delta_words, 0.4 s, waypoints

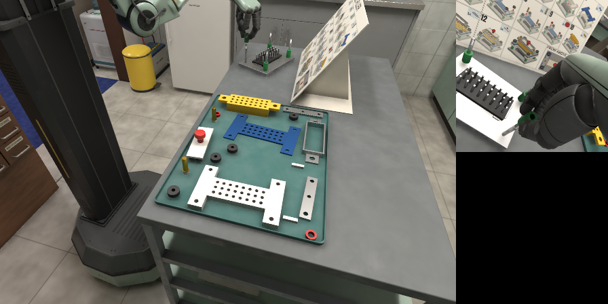R 73 366 1040, 1 100 1, 76 0 -64, 7, tips 20 43 149, 31 69 150, 8 70 149, -13 52 68. Camera 1370, 1 68 74, 100 -1 0

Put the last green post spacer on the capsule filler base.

R down 8 near 1 close 7t501509497i499495498m500496498r500500500
